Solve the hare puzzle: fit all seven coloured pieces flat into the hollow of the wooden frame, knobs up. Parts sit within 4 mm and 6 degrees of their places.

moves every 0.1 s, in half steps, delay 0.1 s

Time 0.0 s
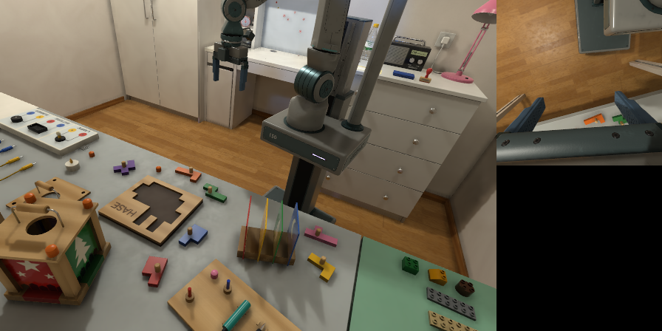C535 R491578480500600499579500439110e566477495

hold
B505500500
B518500500
B532500500
B538500500
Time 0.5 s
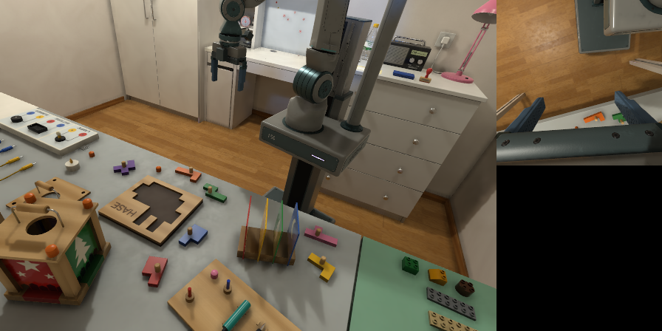C535 R487578475500600499579500439110e562477490

B531500500
B516500500
hold
hold
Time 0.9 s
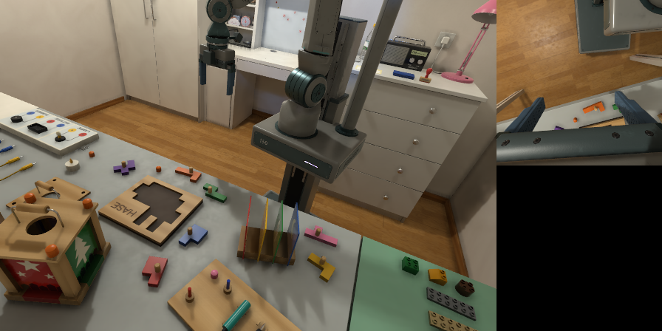C535 R481578468500600499579500439110e557477483

hold
hold
hold
hold
R501508486500498500460
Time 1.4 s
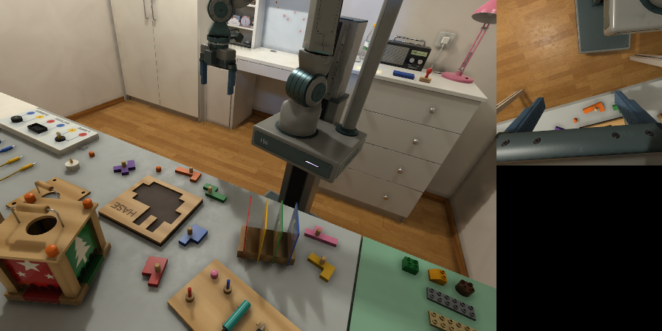C535 R482578469500600499579500439110e557477483

R502520468500496500460
R502534446500492500460
R504548427500488500460
R507558408500486500500
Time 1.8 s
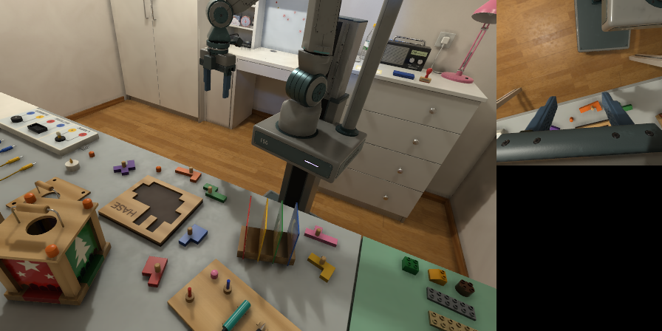C535 R482584460500600499582500442070e552477478

R508564397500484500500
R509568392500482500500
R507568391500482500500
R506568393499484502500
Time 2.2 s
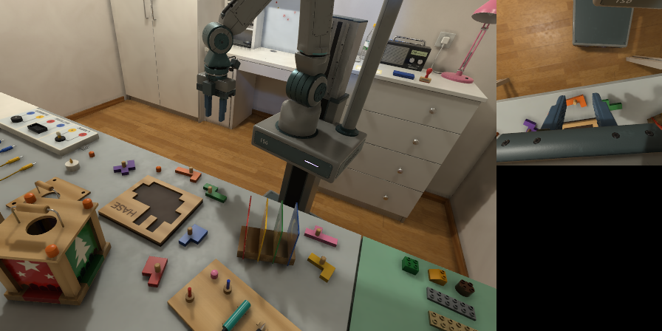C535 R484598439500600500588500453040e540479464

R506568393499484502500
R506568395498484499500
R507568398498484499500
R506560413499486502500
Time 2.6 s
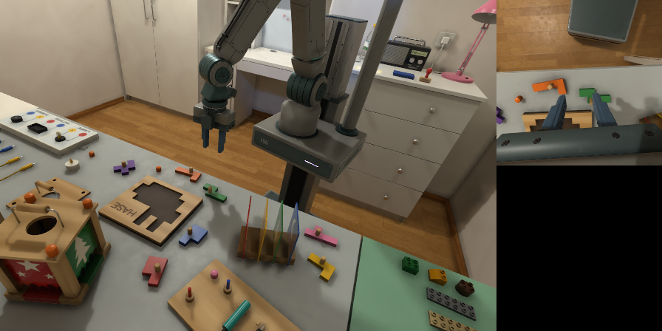C535 R485612416500600500593500463040e530487446

R505550433499490502500
R502538458500494500500
R499530482
R499518494
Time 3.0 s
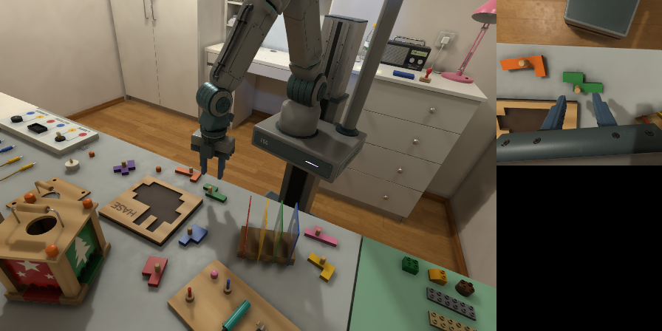C535 R486622404500600501595500469040e525493436

hold
hold
hold
hold
R496514502
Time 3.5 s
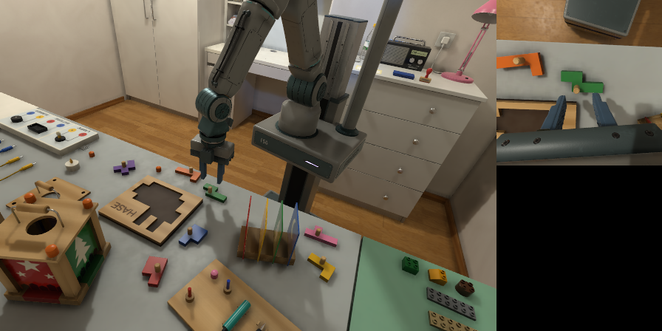C535 R486624404500600501595500469040e525493436

R493530505
R495542503
R498546503500498500485
R499540502
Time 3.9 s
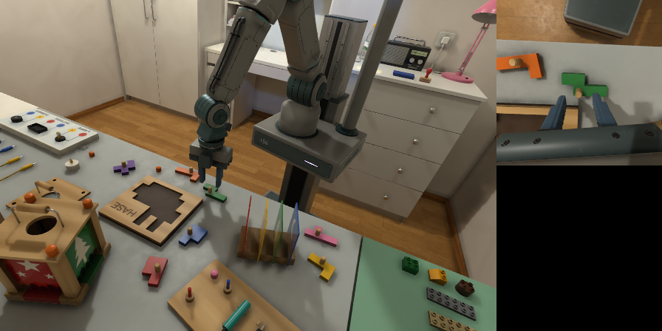C535 R485630404500600501595500469038e520498432

R499528502
R500512500
hold
hold
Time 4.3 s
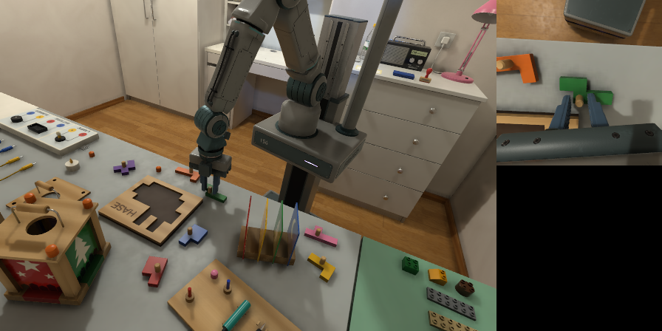C535 R485635404500600501595500470025e518500431

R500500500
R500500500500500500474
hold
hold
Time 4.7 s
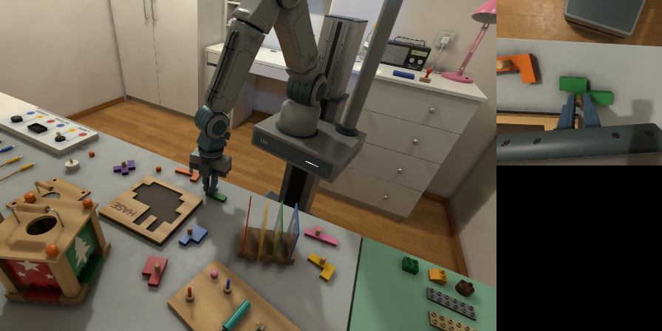C535 R485635404500600501595500470011e518500431

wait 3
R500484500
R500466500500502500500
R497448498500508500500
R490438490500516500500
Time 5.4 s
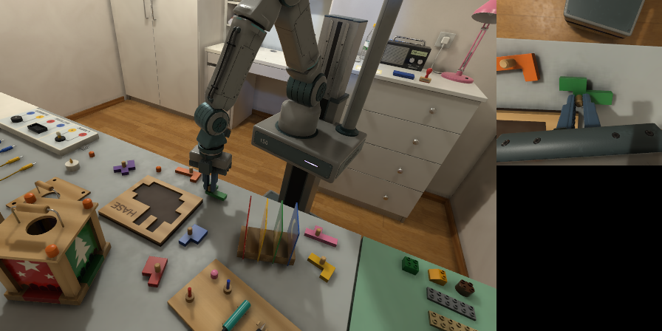C535 R485631404500600500595500469012e521496434

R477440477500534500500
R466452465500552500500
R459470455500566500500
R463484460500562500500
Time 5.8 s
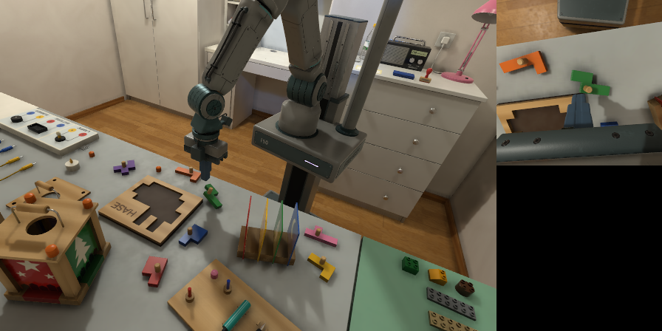C535 R480619399500600500582500443000e525495433

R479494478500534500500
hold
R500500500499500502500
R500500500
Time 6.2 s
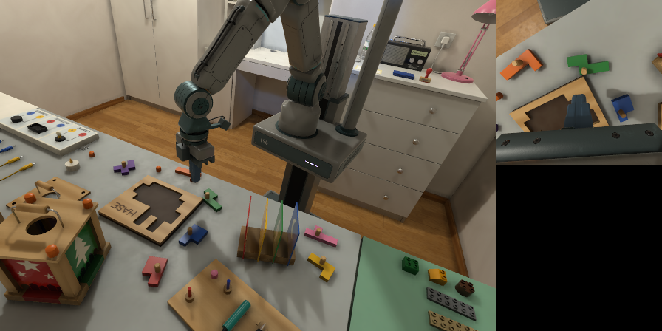C535 R476618395500600500567500426000e525496430

hold
R500500500500500500540
R508504503500496500500
R518508506500488500500
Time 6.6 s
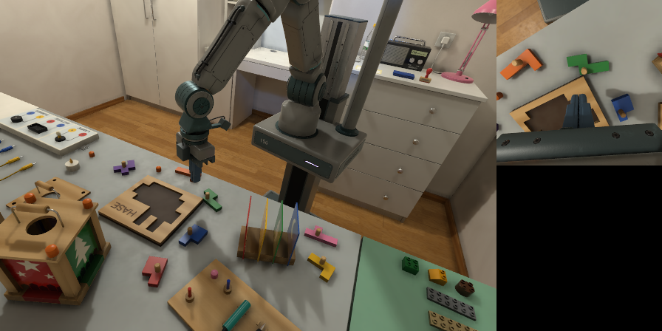C535 R476618394500600500567500426030e526496430

R530518511500480500500
R538532513500476500500
R534540512500480500500
R518538506
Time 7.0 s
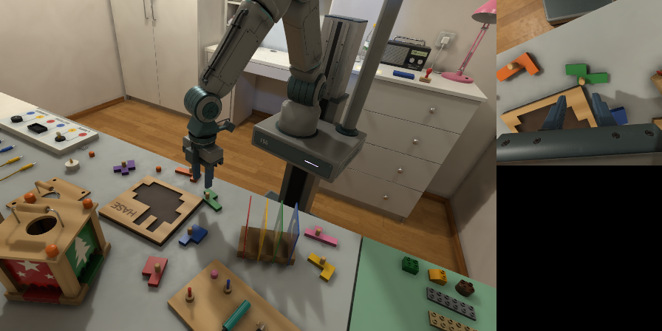C535 R483623397500600500577500437040e526496431

R506528502
R501512498500498500500
hold
R500500500500500500500
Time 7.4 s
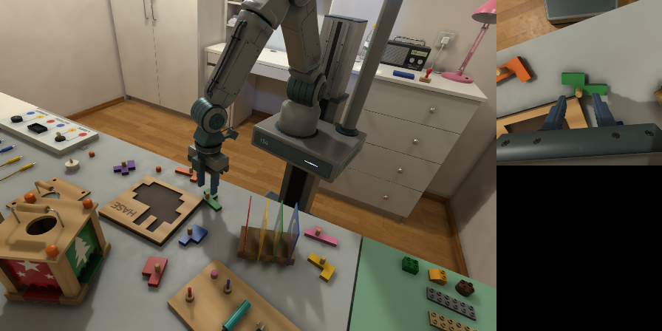C535 R484628397500600500579500439040e524498429

hold
R499510502
R499526502500500500486
R500536500
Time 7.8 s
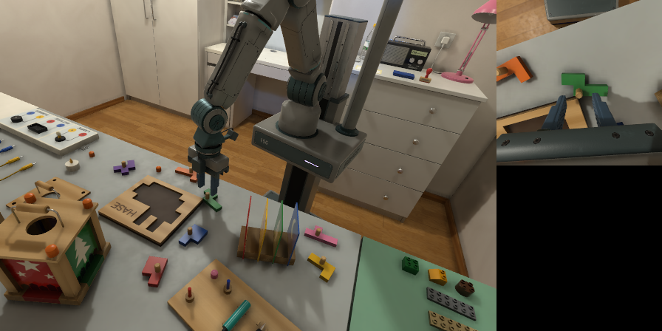C535 R484630397500600500579500439027e523499428

R500532500
R499522502
hold
R500502500
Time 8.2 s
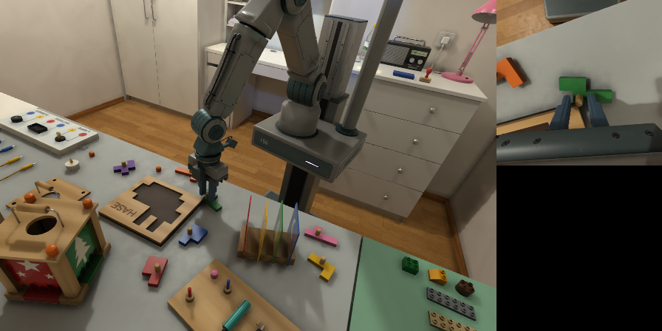C535 R484635398500600500579500439026e520502426

hold
R500500500500500500474
R500500500
hold
hold
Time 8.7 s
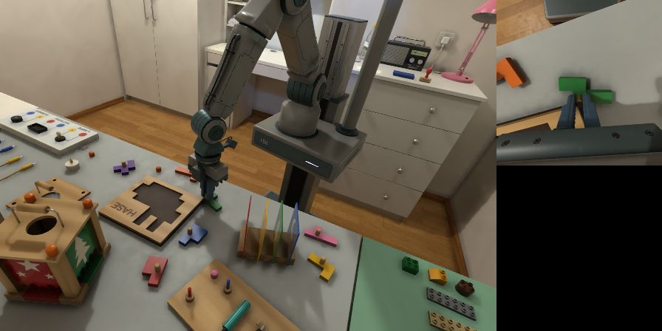C535 R484635397500600500579500439011e520502426

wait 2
R500484500
R500466500
R497446498500506500500
R489434491500514500500
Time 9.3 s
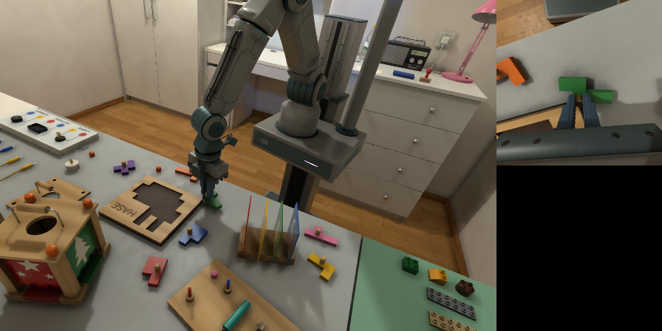C535 R484631397500600500579500439011e524498428

R475438480500532500500
R461452469500552500500
R451470459501566498500
R448484453500572500500
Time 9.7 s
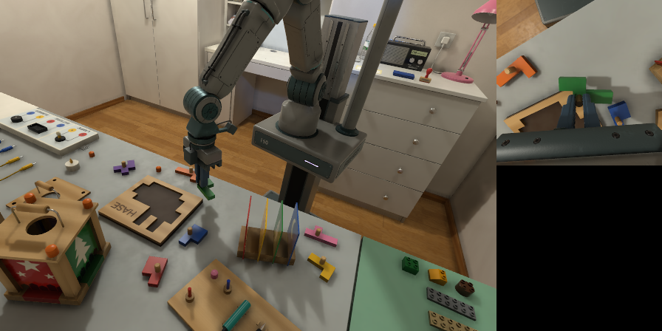C535 R478619392500600500558500419011e527498427

R445494451500576500500
R443500452500576503500
R445504454500574503500
R450508457499570502500
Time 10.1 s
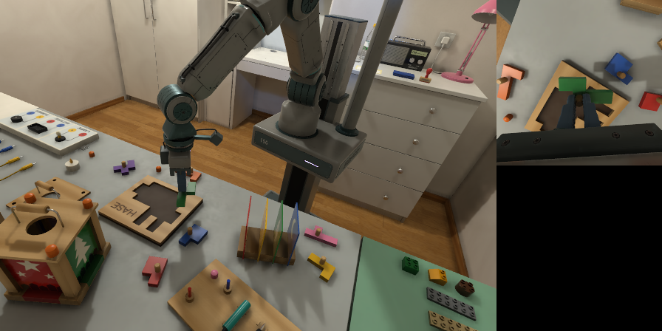C535 R466618382500600501507501400011e525507418

R459512465500558500500
R469518475500542500500
R484524485499524502500
R492526497499510502500
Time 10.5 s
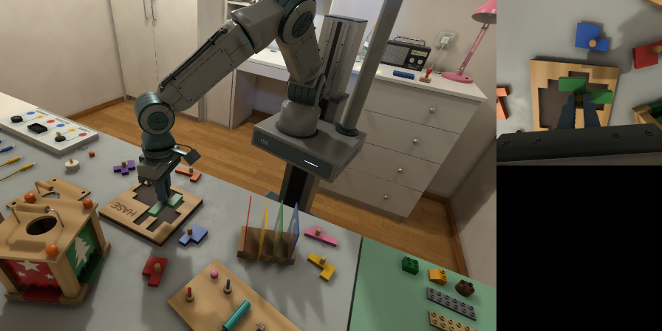C535 R458621375500600501469501405011e522515411

R498516499
R498506499
R500500500
hold
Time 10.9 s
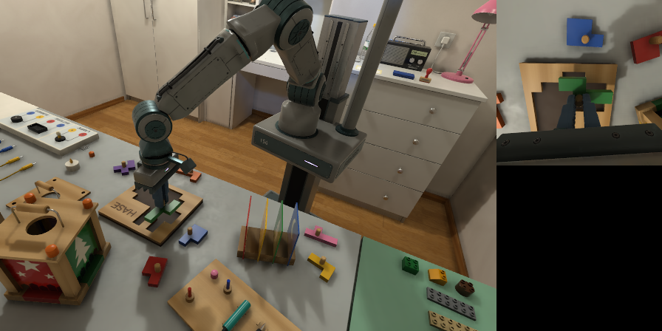C535 R458624375500600500467500406011e521516411

hold
R500508500
R500518500
R500524503
R502524501
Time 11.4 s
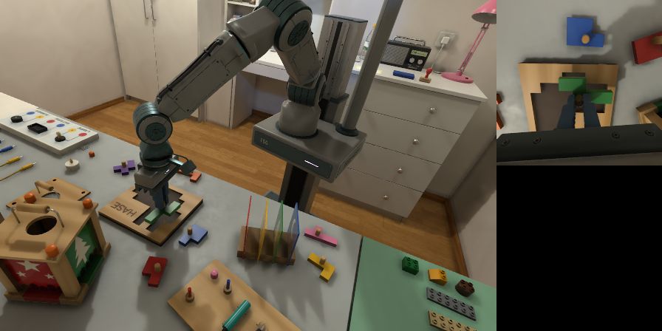C535 R458626375500600500467500406011e520517410

R500522500
R500520500
R500516500
R500514500
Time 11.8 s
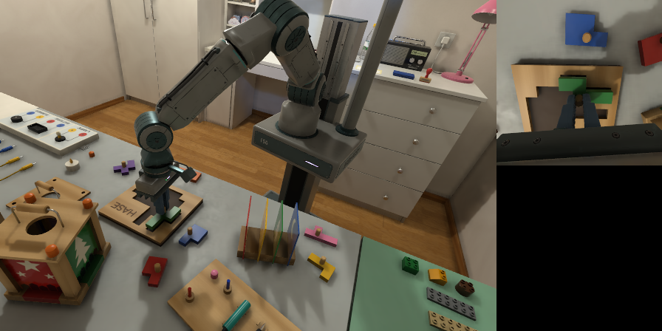C535 R458631375500600500467500406011e519520409

R500514500
R500514500
hold
hold
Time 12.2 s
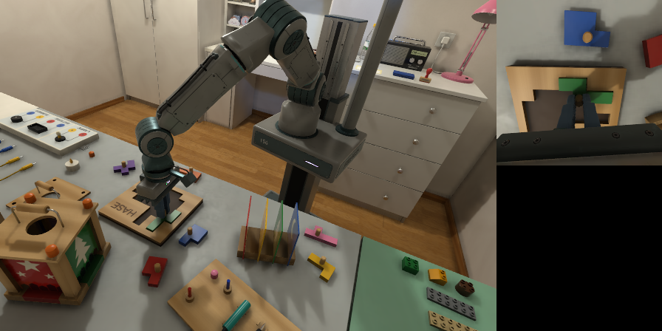C535 R458633375500600500467500406011e518521408

R500502500500502500510
hold
hold
hold
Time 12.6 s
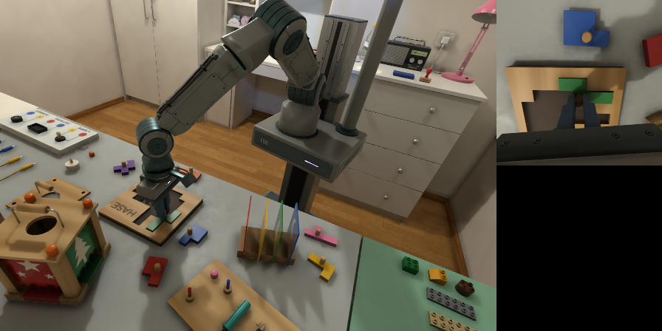C535 R458633375500600500466500406015e518521408

hold
hold
hold
hold
R500484500
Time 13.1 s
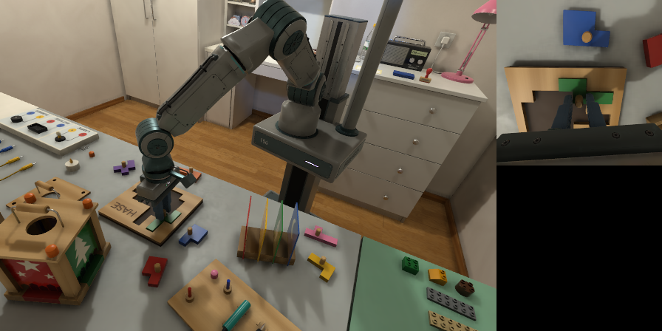C535 R458634375500600500466500406021e518521408

R500464500500500500519
R506434499e524468511
R514414496
R537402489
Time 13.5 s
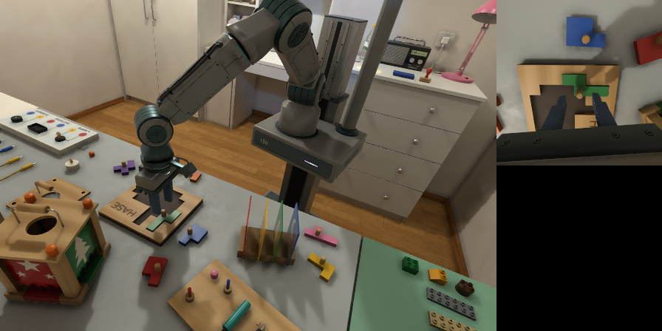C535 R459621374500600500466500406040e523515411

R558402485500502500500
R581416478500504500500
R601436473501506498500
R612454469501506498500
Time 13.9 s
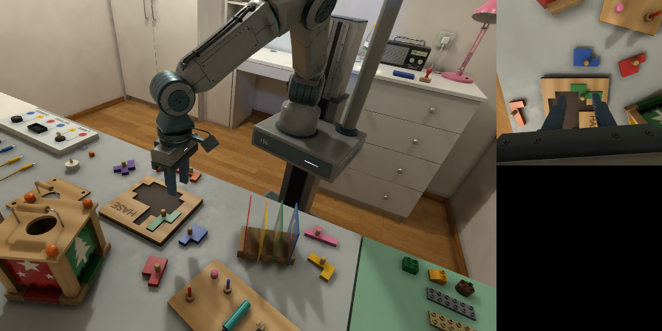C535 R476604370500600500464500407040e537503416

R616468467500506500500
R619480466500506500500
R619486466500506500500
R620490468500506500500
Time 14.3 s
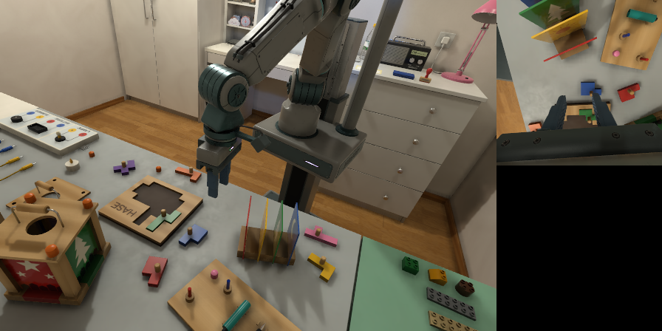C535 R501598363500600500460500408040e552497420

R620490468500506500500
R621492466500506500500e563494507
R621496466500506500500
R620504468500506500500
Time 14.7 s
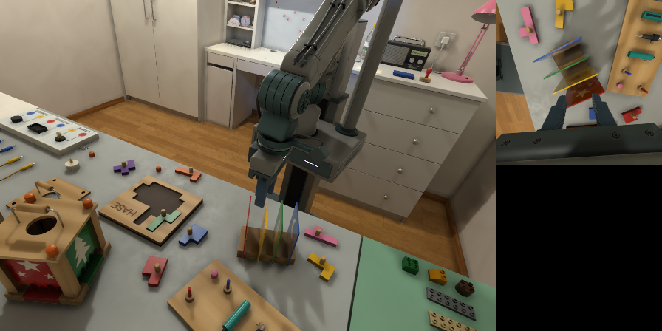C535 R527597356500600500455500410040e565495422

R617514468
R612534469501504498500
R605554471500506500500
R585578476
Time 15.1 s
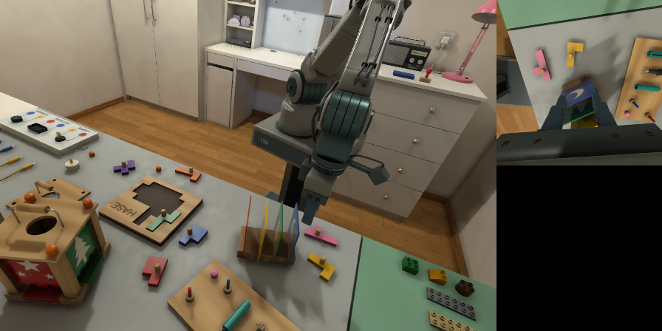C535 R551604350500600501452500412040e576499420

R565592483498502499500
R539592490
R518580494
R507558498
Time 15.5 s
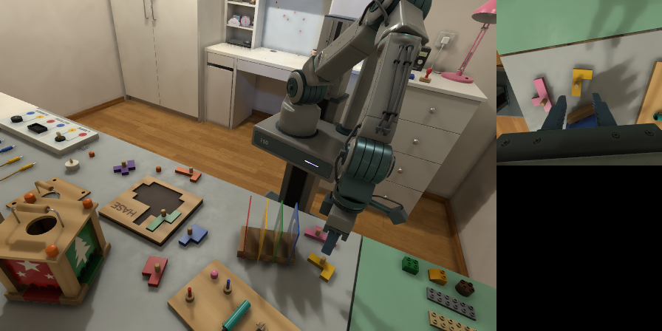C535 R560622347500600500451500413040e581508412

R500538500
R499518502
R499506502500502500500
hold
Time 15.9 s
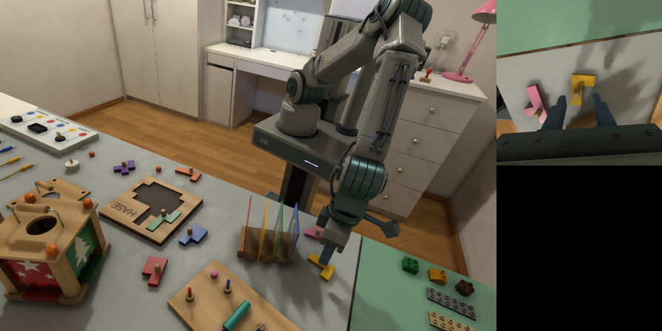C535 R560627347500600500451500413040e581510409

R500500500500500500500
hold
R500508503
R499518507
R499528507
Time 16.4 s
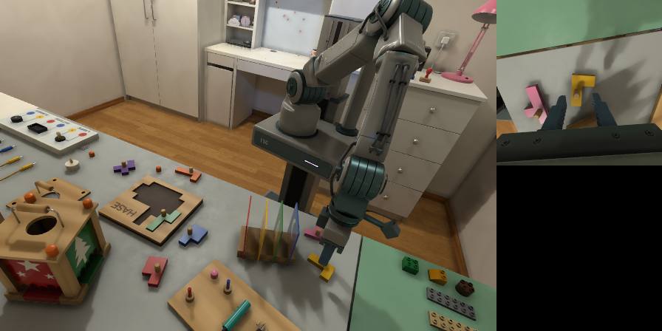C535 R561629348500600500451500413040e581511409

R499532504500500500486
R500528503
R500520500
hold
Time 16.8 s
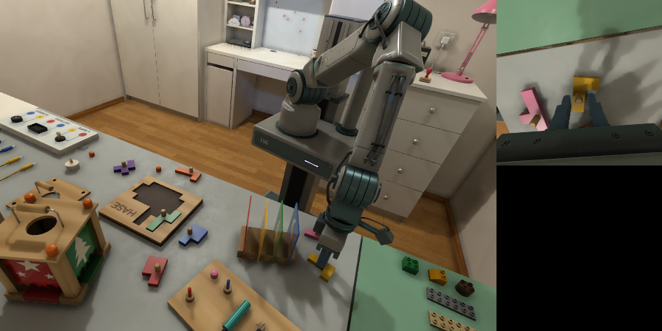C535 R561635349500600500451500413026e581514406

R500502500
hold
hold
R500500500500500500474
hold
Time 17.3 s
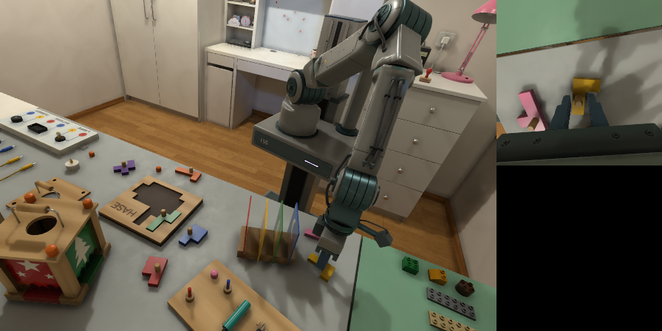C535 R561635348500600500451500413021e581514406

hold
hold
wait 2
R500484500
R499462502
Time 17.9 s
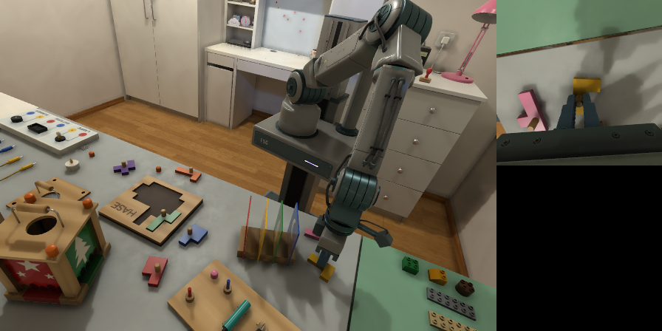C535 R561634348500600500451500413011e581513407

R499434502
R496412502500496500500
R489390504500490500500
R477380507500484500500e486446556
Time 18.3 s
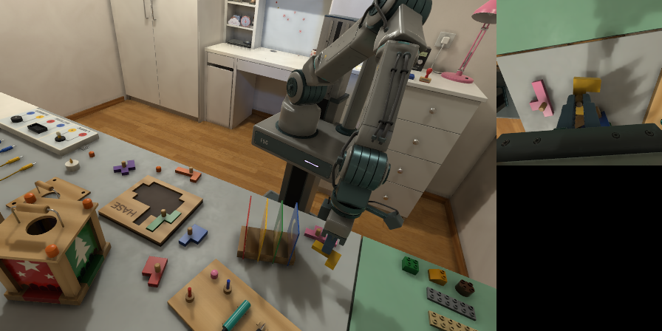C535 R560617349500600500454500411011e580504415

R463384511500472500500
R448396517503458500500
R427420524503444500500
R414446528500432500500
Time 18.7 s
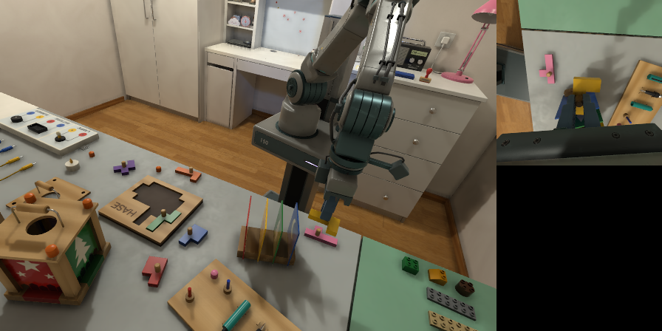C535 R549595352500600500481500402011e572494425

R405474532500424500500
R403492533501422498500
R401502534501422498500
R401506534500420500500
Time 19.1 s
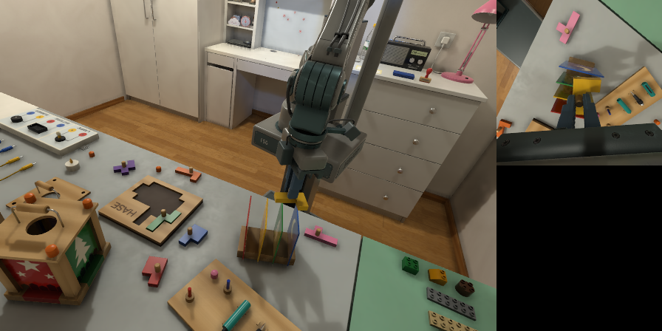C535 R528592359501600500536500407011e559490429

R401506534500420500500
R401506534500420500500
R401506534502420501500
R401506534500420500500
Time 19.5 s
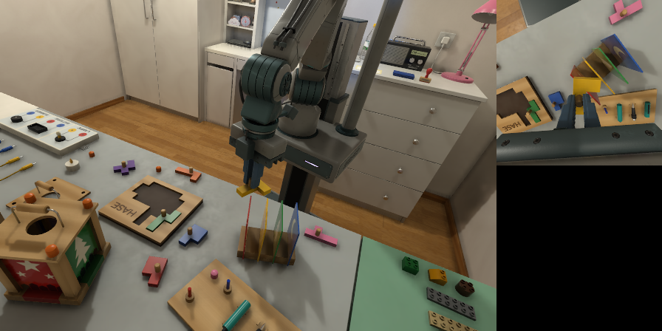C535 R507593366500600500582500443011e547490431

R401506534500420500500
R401506534500420500500e448510502
R401506534500420500500
R403506533500420500500
